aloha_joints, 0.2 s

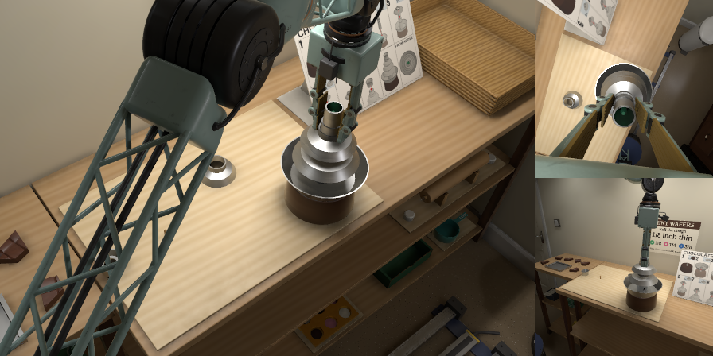R joints -8 51 65 0 65 8, 994 138 266, 0 0 -100, 0 -100 0, 52. Torso joints 224. Base. Camera 153 -297 1187, 52 37 -77, 62 -79 4
[-0.142, 0.886, 1.133, -0.001, 1.127, 0.146, 0.30, 0.224, 0.000, 0.000, 0.000]

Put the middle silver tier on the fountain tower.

[-0.142, 0.886, 1.143, -0.001, 1.115, 0.146, 0.24, 0.224, 0.000, 0.000, 0.000]
